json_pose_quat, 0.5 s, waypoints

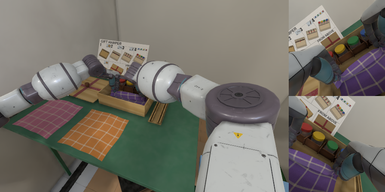R 976 16 862, 7 -2 -100, 99 -9 7, 0, tips 20 58 150, 30 69 154, 6 65 152. L 979 200 866, 7 -1 -100, -99 9 -7, 0, tips 20 -49 154, 30 -64 155, 6 -62 155. Base. Camera 312 -190 1376, 77 22 -60, 29 -96 1
{"right": {"position": [0.976, 0.016, 0.862], "rotation": [0.029, 0.738, 0.674, 0.020], "gripper": 0.000, "thumb": [0.020, 0.058, 0.150], "index": [0.030, 0.069, 0.154], "middle": [0.006, 0.065, 0.152]}, "left": {"position": [0.979, 0.200, 0.866], "rotation": [0.023, -0.674, 0.738, -0.025], "gripper": 0.000, "thumb": [0.020, -0.049, 0.154], "index": [0.030, -0.064, 0.155], "middle": [0.006, -0.062, 0.155]}, "base": [0.000, 0.000, 0.000]}

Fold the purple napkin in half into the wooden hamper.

{"right": {"position": [0.981, 0.015, 0.838], "rotation": [0.027, 0.738, 0.674, 0.019], "thumb": [0.025, 0.073, 0.143], "index": [0.029, 0.052, 0.147], "middle": [0.006, 0.062, 0.150]}, "left": {"position": [0.984, 0.199, 0.840], "rotation": [0.021, -0.674, 0.738, -0.024], "thumb": [0.025, -0.078, 0.142], "index": [0.028, -0.045, 0.147], "middle": [0.007, -0.052, 0.150]}}
